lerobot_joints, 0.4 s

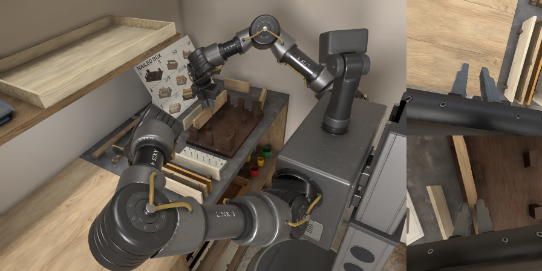R joints 128 -1 -137 77 -71 41 60, 594 -169 908, 2 -27 -96, -100 -9 0, 11. L joints 156 54 -127 130 -77 20 -17, 436 377 983, 34 3 -94, 8 -100 0, 21. Torso joints 536. Base. Camera -72 669 1589, 51 -59 -62, -80 -60 -9
{"right_j1.pos": 127.8, "right_j2.pos": -1.5, "right_j3.pos": -136.6, "right_j4.pos": 76.7, "right_j5.pos": -71.1, "right_j6.pos": 40.9, "right_j7.pos": 59.8, "right_grip.pos": 10, "left_j1.pos": 156.3, "left_j2.pos": 54.3, "left_j3.pos": -127.3, "left_j4.pos": 129.5, "left_j5.pos": -77.1, "left_j6.pos": 20.4, "left_j7.pos": -16.8, "left_grip.pos": 19, "t1.pos": 536.2, "forward.pos": 0.0, "left.pos": 0.0, "turn_left.pos": 0.0}

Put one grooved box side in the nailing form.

{"right_j1.pos": 124.3, "right_j2.pos": -0.3, "right_j3.pos": -135.4, "right_j4.pos": 78.7, "right_j5.pos": -69.7, "right_j6.pos": 36.3, "right_j7.pos": 62.9, "right_grip.pos": 0, "left_j1.pos": 156.3, "left_j2.pos": 54.3, "left_j3.pos": -127.3, "left_j4.pos": 129.5, "left_j5.pos": -77.1, "left_j6.pos": 20.3, "left_j7.pos": -16.8, "left_grip.pos": 19, "t1.pos": 536.3, "forward.pos": 0.0, "left.pos": 0.0, "turn_left.pos": 0.0}
